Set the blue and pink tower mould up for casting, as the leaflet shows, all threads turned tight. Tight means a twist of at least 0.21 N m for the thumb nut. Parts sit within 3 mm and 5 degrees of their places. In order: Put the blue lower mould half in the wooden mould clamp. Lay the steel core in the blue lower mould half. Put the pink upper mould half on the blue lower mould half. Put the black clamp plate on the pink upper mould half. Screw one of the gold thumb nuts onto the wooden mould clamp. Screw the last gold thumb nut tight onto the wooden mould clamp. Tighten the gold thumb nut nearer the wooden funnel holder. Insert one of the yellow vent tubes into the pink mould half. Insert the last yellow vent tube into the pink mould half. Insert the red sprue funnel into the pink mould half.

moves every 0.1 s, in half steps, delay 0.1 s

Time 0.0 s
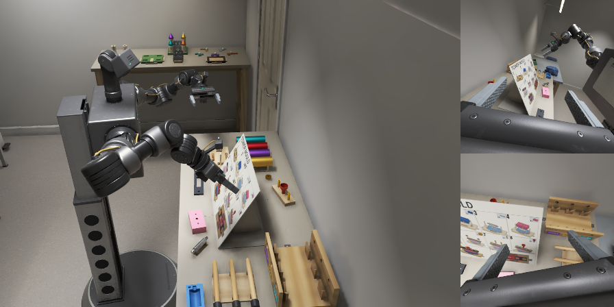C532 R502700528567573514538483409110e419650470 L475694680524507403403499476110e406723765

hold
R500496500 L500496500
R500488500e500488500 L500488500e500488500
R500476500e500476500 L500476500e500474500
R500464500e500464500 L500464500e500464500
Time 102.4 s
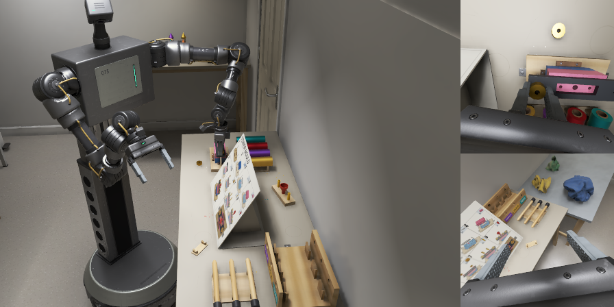C532 R441693531553568449431500428106e383722580 L490753664500600500509500600034e511647709

L500500500500492500500
L500500500500458500500
L500498500500420500500e500500500
L500496500500400500500
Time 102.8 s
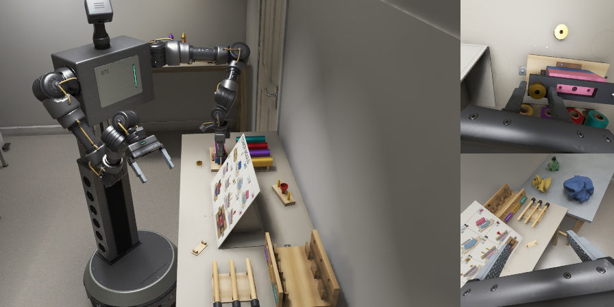C532 R441693531553568449431500428106e383722580 L490753664500600500496501600040e511647709

L500496500498396499500
L499496502498396499500
L499496502500396500500e499504502
L500496500500396500500
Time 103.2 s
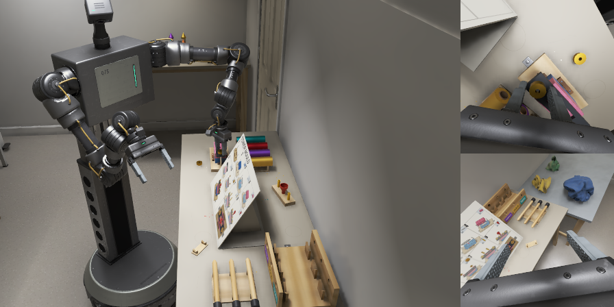C532 R441693531553568449431500428106e383722580 L491752664501600499430501571040e511648710

L500496497500396500500
L498498499499396502500e500498503
L499498502497398500500
L500496500500396500500
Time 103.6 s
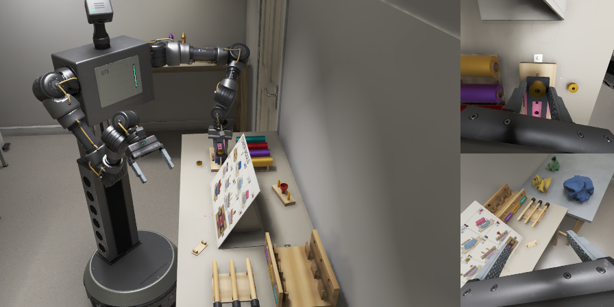C532 R441693531553568449431500428106e383722580 L490751664500600500400500502040e511648710

L500496500500396500500
L498496499500398500500
L499496502500404500500
L500498500500438500500e500498497
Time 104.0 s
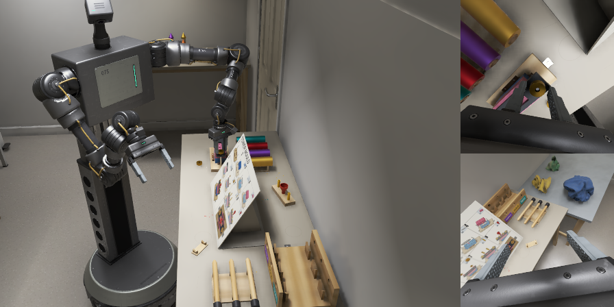C532 R441693531553568449431500428106e383722580 L490750664500600500426500433040e511649712

hold
hold
hold
L492480501500492500505
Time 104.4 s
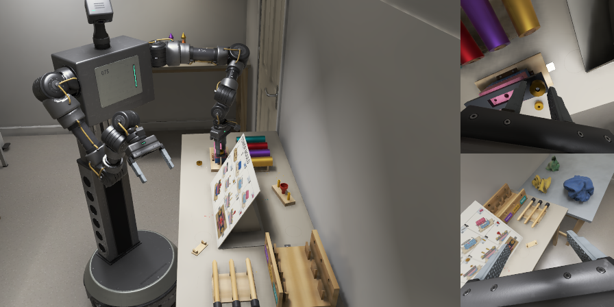C532 R441693531553568449431500428106e383722580 L490750664500600500447500415040e511649711

L481466505500480500500
L456478513500454500500
L433502520500428500500
L420530523500414500500
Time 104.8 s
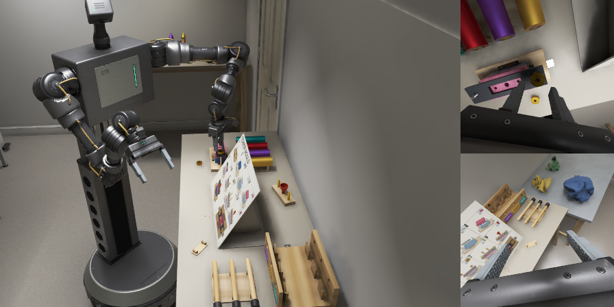C532 R441693531553568449431500428106e383722580 L486746665500600500463500407045e511647712

L418552522500410500500e499556469
L428568519499420502500e492564468
L441570517499434502500
L457560512502454501500
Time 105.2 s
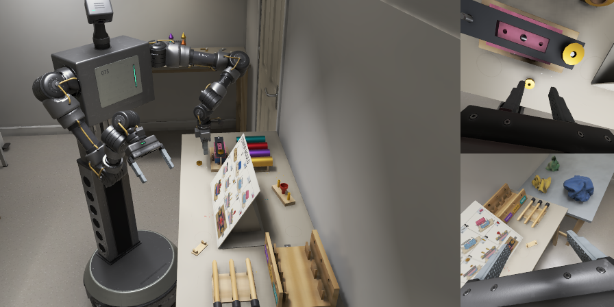C532 R441693531553568449431500428106e383722580 L470756670500600500523500403045e510658706

L475542508500472500500
L489522504500488500500
hold
L500500497500500500500
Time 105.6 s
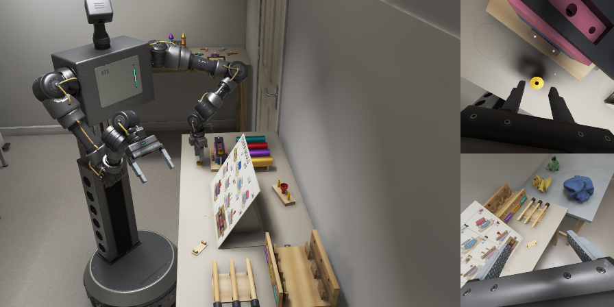C532 R441693531553568449431500428106e383722580 L463765672500600500545500411045e508667705

hold
hold
L499504502500514500500
L499512502500526500500
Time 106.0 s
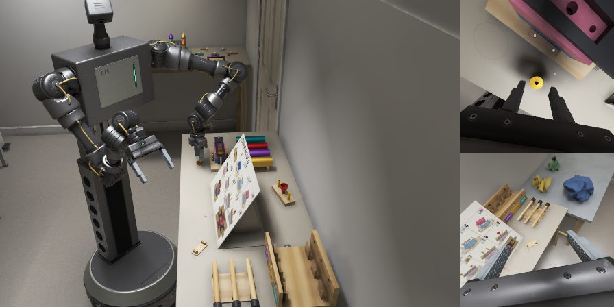C532 R441693531553568449431500428106e383722580 L463765671500600500546500411045e508667704

L500524503500532500500
L500534503499530502500
L499536502500518500500
L500530500
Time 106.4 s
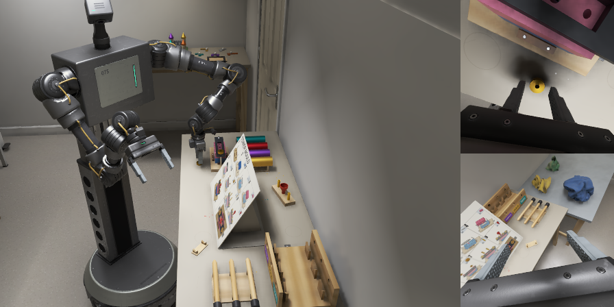C532 R441693531553568449431500428106e383722580 L463769672500600500529500404045e507671706

L500516500
hold
hold
L498500499500500500460
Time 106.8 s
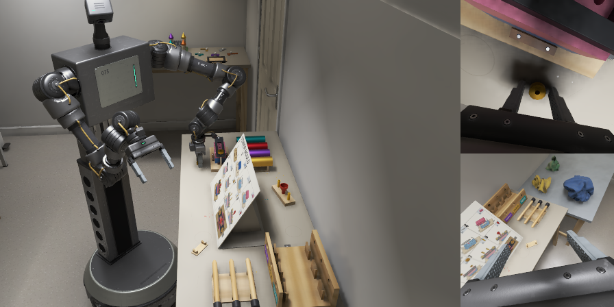C532 R441693531553568449431500428106e383722580 L463774672500600500524500403045e506674706

L500500500500500500460
L500500500500500500460
hold
hold
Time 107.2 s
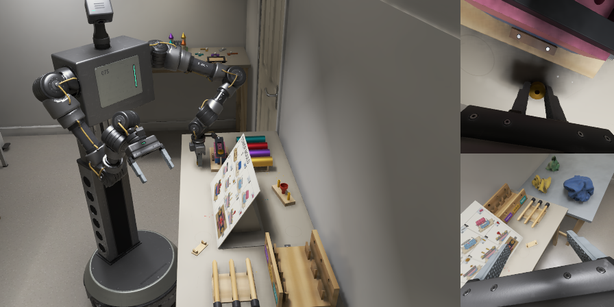C532 R441693531553568449431500428106e383722580 L463774672500600500524500403027e506674706

hold
L500480500
L500460503500496500500
L510440513499482502500
L520428526500466500500e515436535
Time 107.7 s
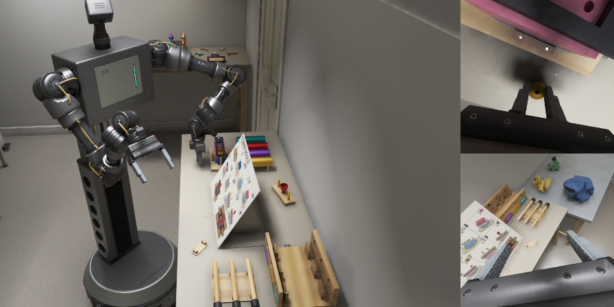C532 R441693531553568449431500428106e383722580 L463771672500600500524500403027e507671706

L532424541500450500500
L540430550500436500500
L546436557500426500500
L550442563502422501500
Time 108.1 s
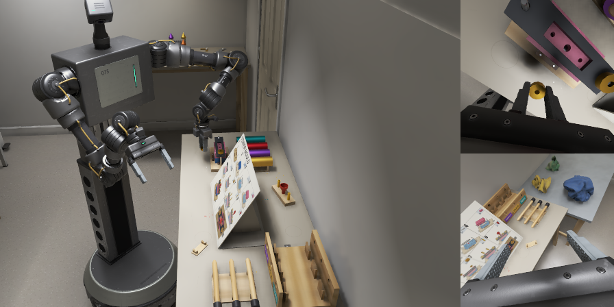C532 R441693531553568449431500428106e383722580 L468757678500600500551500414027e508657720

L551448564502418501500
L551458564500416500500
L548480562500420500500
L543500555501430498500
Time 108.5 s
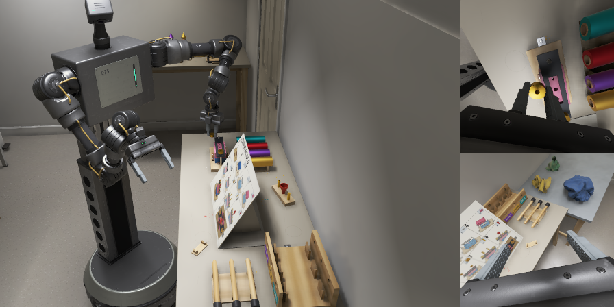C532 R441693531553568449431500428106e383722580 L481744693499600499593500465027e500647745

L530518537501454498500
L514528514500474500500
L504520501500454500500e505498494
L498506499502422501500e506496492
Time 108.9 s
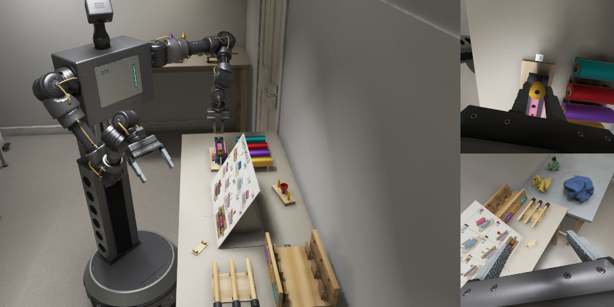C532 R441693531553568449431500428106e383722580 L487746701500600499600500501027e494647754

L498498499501404498500
L499498502500402500500
L499500502500400500500
L500500500500406500500
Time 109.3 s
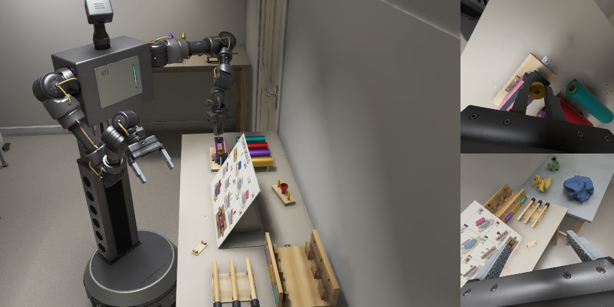C532 R441693531553568449431500428106e383722580 L487747701500600500585500553027e494646753

L501500498500440500500
hold
hold
hold
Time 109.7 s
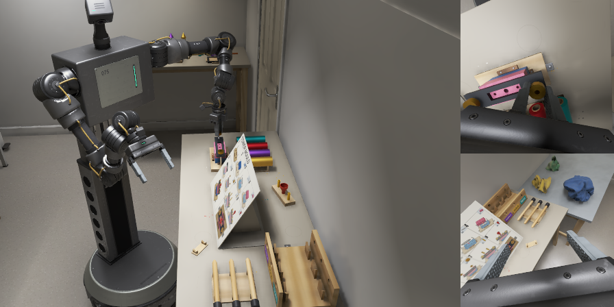C532 R441693531553568449431500428106e383722580 L487747701500600500545500589027e494647754

L498504499
L498510499
L498512499
L498512499
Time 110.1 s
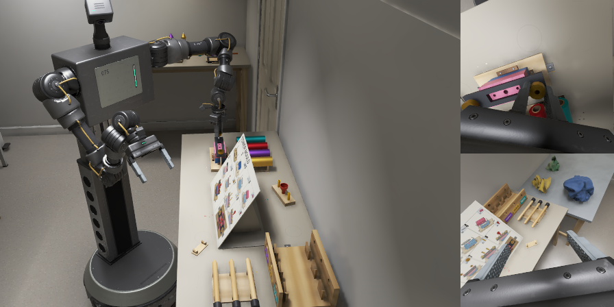C532 R441693531553568449431500428106e383722580 L487749701500600500545500589027e494647753

L498512499
L500512500
hold
hold
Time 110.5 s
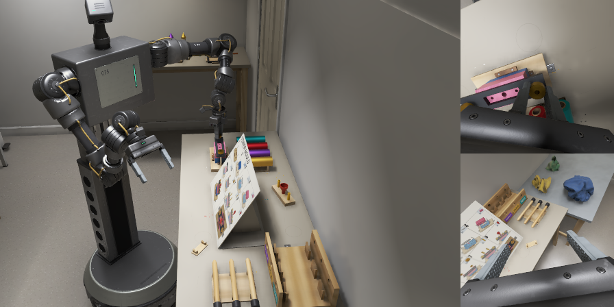C532 R441693531553568449431500428106e383722580 L487751701500600500545500589027e495648752

hold
hold
L498502499500542500500
L498502499500586500500
L498502499500606500500
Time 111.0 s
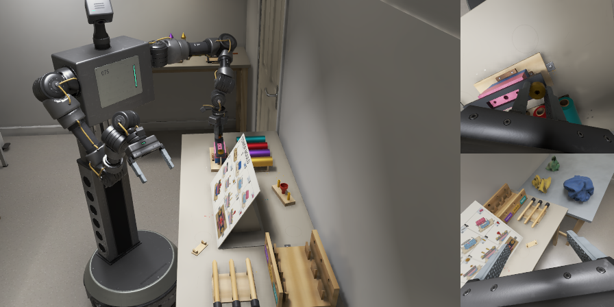C532 R441693531553568449431500428106e383722580 L487751701500600500562500578027e495648752

L498502499498610499500
L498502499498610499500e501494498
L498502499500608500500
L498502499500608500500
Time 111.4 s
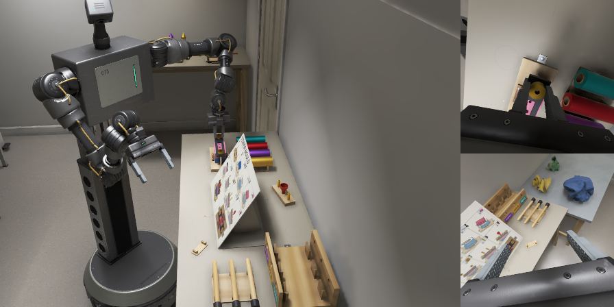C532 R441693531553568449431500428106e383722580 L487751701500600499599500511027e495648752

L498502499498610499500
L498502499500610500500
L498502499500608500500
L498502499498608499500
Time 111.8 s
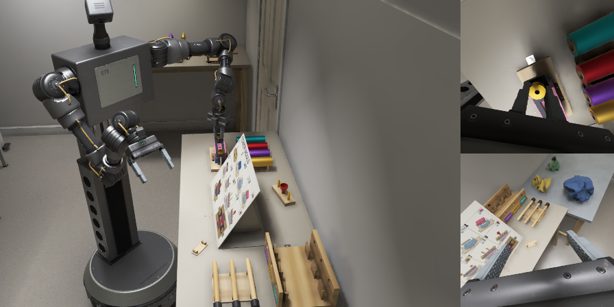C532 R441693531553568449431500428106e383722580 L487751701500600500578500437027e495648752

L498500499498610499500e501494498
L498500499498610499500
L498500499498610499500
L498500499498608499500
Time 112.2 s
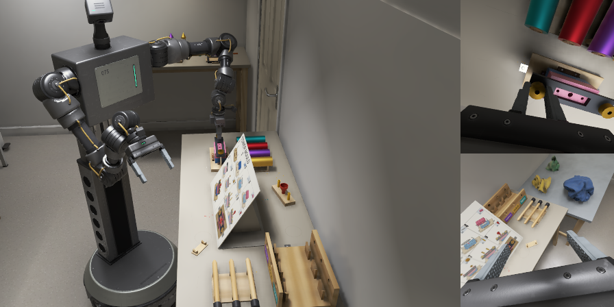C532 R441693531553568449431500428106e383722580 L487751701500600500509500400027e495648752

L498500499498608499500
L498500499500608500500
L498500499500608500500
L500500500497608500500e497496500
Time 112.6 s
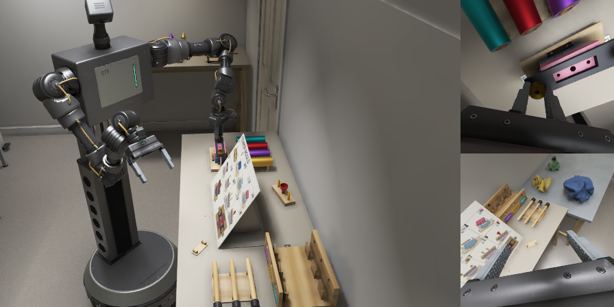C532 R441693531553568449431500428106e383722580 L487751701500600500435500424027e495648752

L500500500499606502500
L500500500500608500500
L499500502500608500500
L499500502499608502500
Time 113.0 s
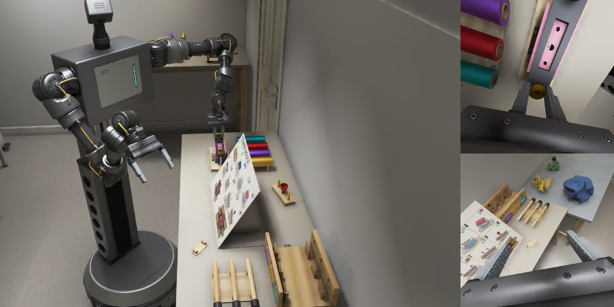C532 R441693531553568449431500428106e383722580 L487752701500600500400500492027e495648752

L499500502500608500500
L500500500500606500500
L500500500500608500500
L500500500500608500500
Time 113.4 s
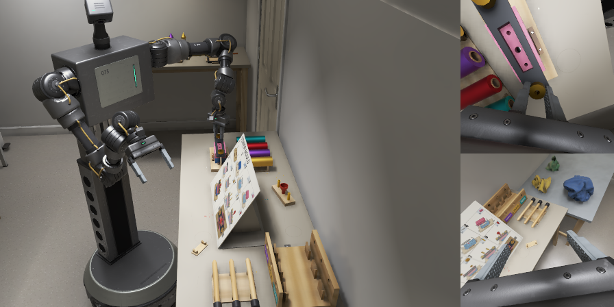C532 R441693531553568449431500428106e383722580 L487752701500600500424500565027e495649752

L500500500500602500500
L500500500500564500500
L500500500500524500500
hold
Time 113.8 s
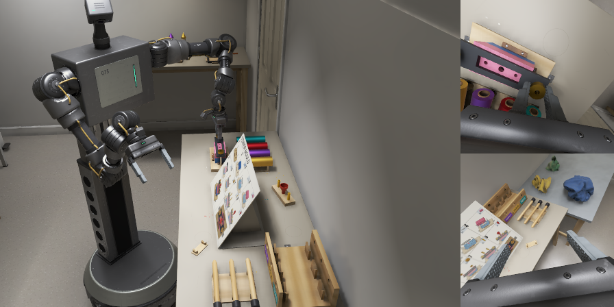C532 R441693531553568449431500428106e383722580 L487752701500600500472500596027e495649752

hold
L500500500500500500510
L500500500500500500509
hold
hold
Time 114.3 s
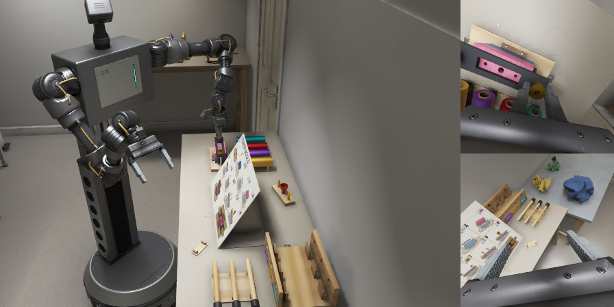C532 R441693531553568449431500428106e383722580 L487752701500600500473500596035e495649752

L500500500500492500500
L500500500500456500500
L497500500500418500500
L497500500500398500500
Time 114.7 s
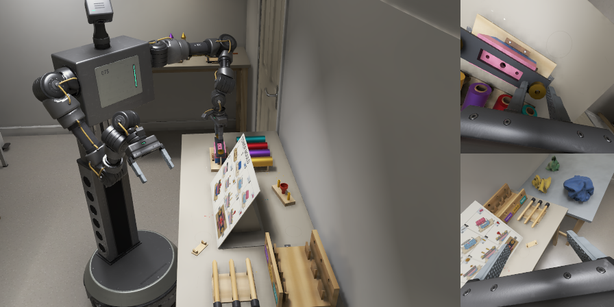C532 R441693531553568449431500428106e383722580 L487752701500600500453500588036e495649752

L500500500500394500500e502496501
L500500500500392500500
L501498498500392500500
L498498499500394500500
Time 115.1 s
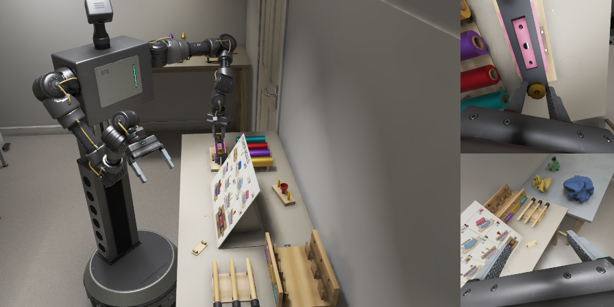C532 R441693531553568449431500428106e383722580 L487752701500600500404500529036e495649752

L500500500500394500500
L500500500500394500500e502496501
L500500500500394500500
L498500499500394500500
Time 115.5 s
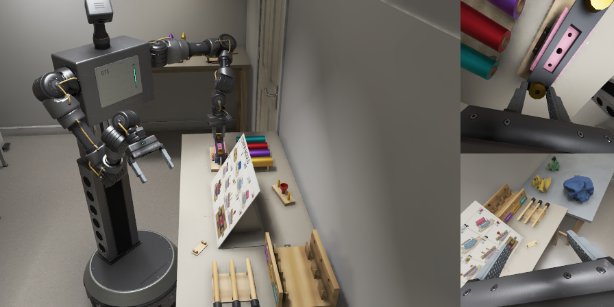C532 R441693531553568449431500428106e383722580 L487752701500600500412499453036e494649753

L498500499500394500500
L500500500500394500500
L500500500500394500500e501498498
L499500502500394500500
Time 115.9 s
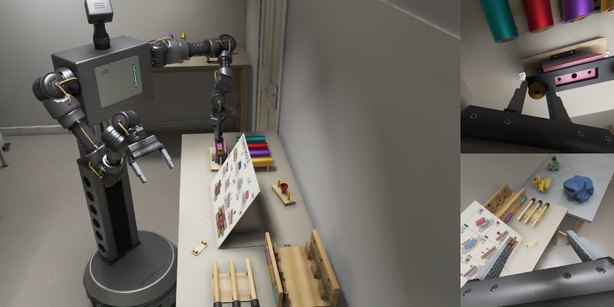C532 R441693531553568449431500428106e383722580 L487752701500600499461499408036e494650753

L500498500500392500500
L500498500500392500500
L500500500500394500500
L500500500500392500500e504494498
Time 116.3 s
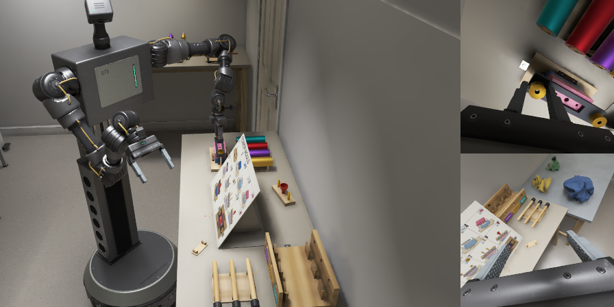C532 R441693531553568449431500428106e383722580 L487752701500600499547499412036e494649753

L500500500500394500500
L501500498499394502500
L500500500499394502500
L500500500500394500500
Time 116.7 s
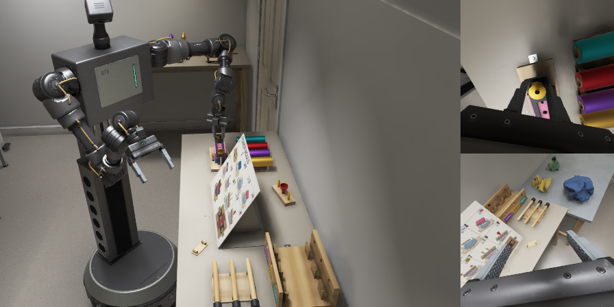C532 R441693531553568449431500428106e383722580 L487752701500600499596500471036e494649753

L498500499502394501500
L498500499502394501500
L500498500500392500500e502496501
L500498500500392500500
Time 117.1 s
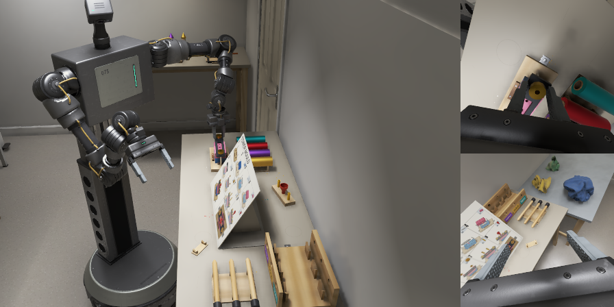C532 R441693531553568449431500428106e383722580 L487752701500600500588500547036e494650753

L500500500500402500500
L499500502500438500500
L500500500500476500500
hold
